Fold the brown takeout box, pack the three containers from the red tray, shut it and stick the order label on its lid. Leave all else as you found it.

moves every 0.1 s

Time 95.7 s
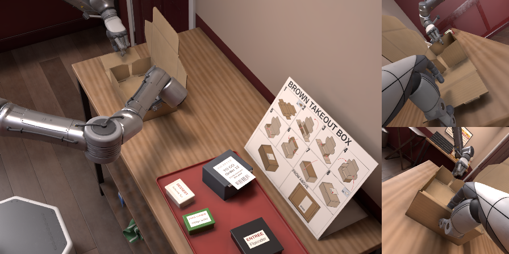C544 R465816604492598520459479589000t518543632i518561634m507549568r488546560e438753502 L425822693515596475451529582035t513487623i516417623m507453580r489457572e336740711

Rt504533483 L507482487t503484497
Rt504533483 L508483484t503484497
Rt504533483 L509487483t503483498
Rt504533483 L508490485t503482498e505492497
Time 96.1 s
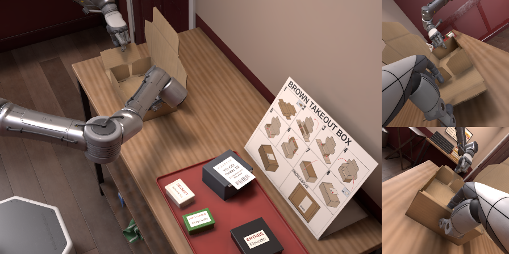C544 R465816604492598520459479589000t518543632i518561634m507549567r488546560e438753502 L427814689515596475451529583034t514485621i516417623m507453580r489457572e336735711

Rt504533483 L500495501t503483499
Rt504533483 L491503518t502487500
Rt504532483 L487521528t500498501
Rt504532483 L488537525t498509502
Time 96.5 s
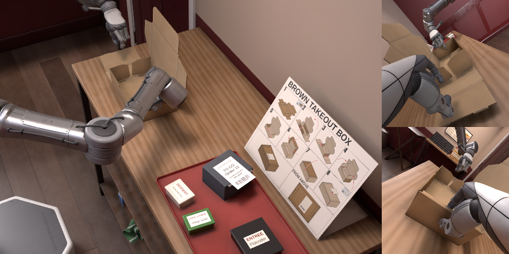C544 R465816604491598520459478589000t518543631i518561634m507549568r488546560e439754501 L426813692514596474452529583017t517468620i516417623m507453580r489457572e335736711

Rt504532483 L495539512499500499500t498512502
Rt504533483 L501529501498500499500
Rt504533483 L505515490497500498500t499505500
Rt504533483 L508503484497500498500
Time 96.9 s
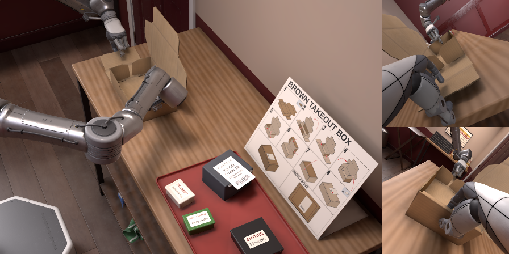C544 R465816604492598520459478589000t518543631i518561634m507549568r488546560e438754501 L424827695516594471453533582029t515480622i516417623m507453580r489457572e336746711

Rt504532483 L511488478t500501500
Rt504532483 L513475475e506480499
Rt504533483 L513464475e504472500
Rt504533483 L512460478e501471500
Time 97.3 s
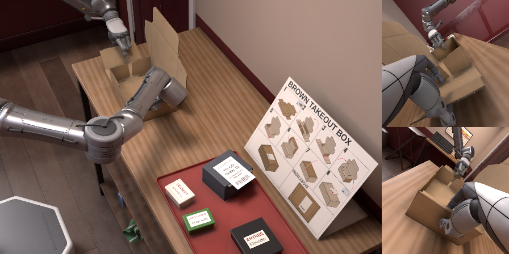C544 R465816604492598520459478589000t518543631i518561634m507549568r488546560e438753502 L428820687517594470453535581030t514482622i516417623m507453580r489457572e337739710

Rt504533483 L512460477e503473498
Rt504532483 L514462473
Rt504533483 L516467468502500501500t500498500
Rt504533483 L518472464503500502500
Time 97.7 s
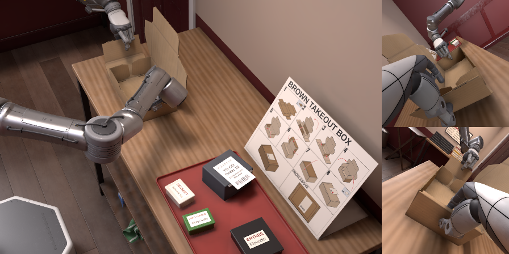C544 R465816604492598520459478589000t518543631i518561634m507549568r488546560e438753502 L434802675517594471453533581031t514482622i516417623m507453580r489457572e339728709

Rt504533483 L520478460504500503500
Rt504532483 L521485458504500503500
Rt504532483 L522493457505500503500t500498499
Rt504533483 L521499458505500503500
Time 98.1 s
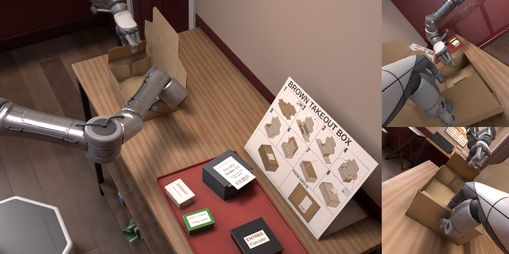C544 R465816604492598520459478589000t518543631i518561634m507549568r488546560e438753502 L442795658513597477451526583030t514482622i516417623m507453580r489457572e348720702

Rt504533483 L518503465504500502500
Rt504532483 L512502477t500500502i500498502
Rt504532483 L499485503498501499500t499504507i500495506
Rt504532483 L487469528495501497500t497512510i500493508e478486513
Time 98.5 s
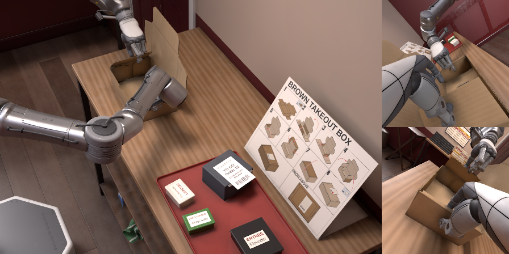C544 R465816604491598520459478589000t518543631i518561634m507549568r488546560e438753502 L446794648511597480452523584033t514483625i516414626m507453580r489457572e354718697

Rt504532484 L477472548494501496500t497512509i500494509e468491521
Rt504532484 L472488556494501497500t498509505i500491506e466506524
Rt504532484 L470501560493502497500t498508501i500489503e467516524
Rt504532483 L469506561493502497500t499506500i500489501
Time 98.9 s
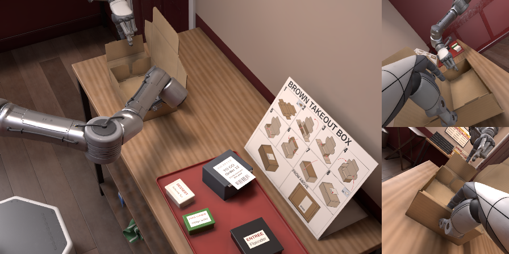C544 R465816604492598520459478589000t518543631i518561634m507549568r488546560e438753502 L436786669516595472454532583053t511497634i516402635m507453580r489457572e340718707

Rt504532483 L469508560494502497500t499505500
Rt504533483 L469508560494501498500t499503500
Rt504532483 L469508560494501498500
Rt504532483 L471508556494502497500
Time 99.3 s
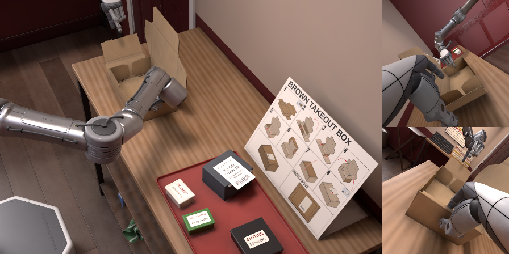C544 R465816604492598520459478589000t518543631i518561634m507549568r488546560e438753502 L423789692519591463457541580061t510502634i516395636m507453580r489457572e329725713

Rt504532483 L481506536
Rt504533483 L493503515
Rt504533483
Rt504533483
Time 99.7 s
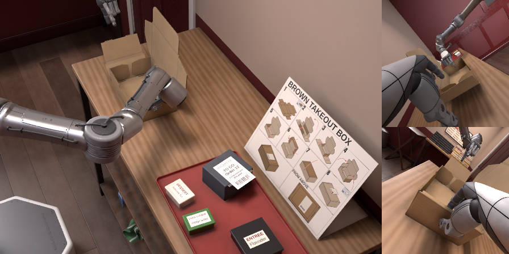C544 R465816604492598520459478589000t518543631i518561634m507549567r488546560e438753502 L418790702521589460460545580061t510502634i516395636m507453580r489457572e327729715

Rt504533483
Rt504533483 Lt500501500i500499500
Rt504533483 Lt499504500i500496499
Rt504533483 Lt499506500i500494499
Rt504533483 Lt499506500i500494499
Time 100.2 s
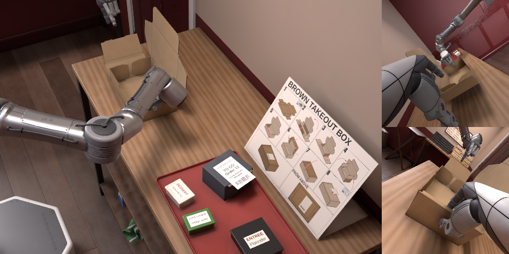C544 R465816604492598520459478589000t518543631i518561634m507549567r488546560e438753502 L418790702520590460459545580070t509508634i516390635m507453580r489457572e327729715

Rt504533483 Lt499504499
Rt504533483
Rt504533483
Rt504533483
Rt504533483 L500504501t500498501i500502501
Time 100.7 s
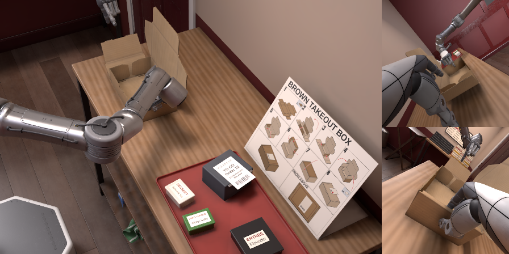C544 R465816604492598520459478589000t518543631i518561634m507549567r488546560e438753502 L418790702520590460459545580074t509511633i516388634m507453580r489457572e327729715

Rt504533483 L499521504t500496501i501504501e505512499
Rt504533483 L498537506t500486503i501514503m500500497r500500497e508520498
Rt504533483 L499535505499500500500t500499500i500503500m500499500r501500500
Rt504533483 L501521501t500499499i499501499m500500501r500500501
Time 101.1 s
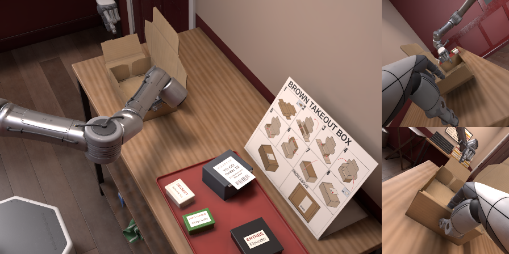C544 R465816604492598520459478589000t518543631i518561634m507549567r488546560e438753502 L418801703520589459459545579059t510501635i517398637m507453579r489457570e329735714

Rt504533483 L502512498t499500500i499500500m500500501r500500501
Rt504533483 L502511497500500500500t500485502i501515502m500500497r500500498
Rt504533483 L502511498t500499500i500502500m500501500r499500500
Rt504533483 L503510497499499499500t500500499i500499499m500500501r500500501
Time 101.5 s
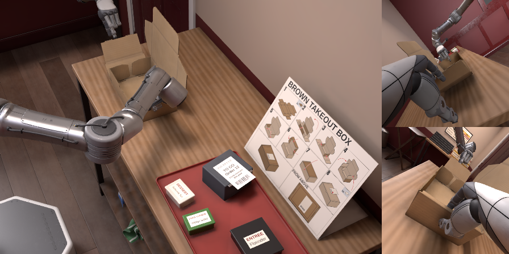C544 R465816604492598520459478589000t518543631i518561634m507549567r488546560e438753502 L418805702520589459460546579050t511496636i516405637m507453578r489457570e330738714

Rt504533483 L508506486498499499500i500496498
Rt504533483 L513502474497500499500i500502499
Rt504533483 L517496466497501499500t500498500
Rt504533483 L517494466497500498500t500498499i500502500
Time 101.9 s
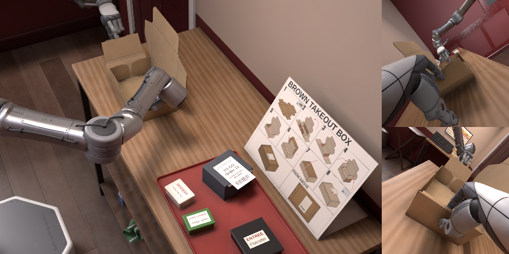C544 R465816604492598520459478589000t518543631i518561634m507549567r488546560e438753502 L421806695522587456460549578056t510500634i516402635m507453580r489457572e331739713

Rt504533483 L517491467497500498500i500502500
Rt504533483 L516489468496500498500t500497499i500503500e508495496
Rt504533483 L516491467496500498500t501495500
Rt504533483 L516495467496500498500t500492501i500507501r500500499
